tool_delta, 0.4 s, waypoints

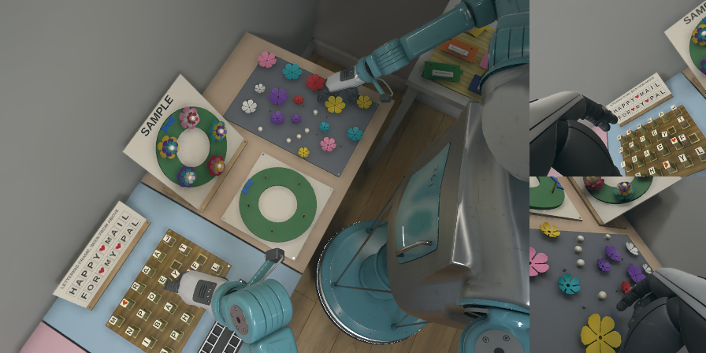R 181 1058 615, 0 100 0, -99 0 10, 49, tips 15 3 124, 15 90 125, 6 44 74. L -116 789 68, 0 100 0, 97 0 -25, 96, tips 15 12 123, 21 -106 124, 4 -106 125. Base. Camera 1092, -2 94 34, 100 2 0

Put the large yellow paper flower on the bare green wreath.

R500500506501499499499t500501500i500500500m500500500 L501500500 B500500500
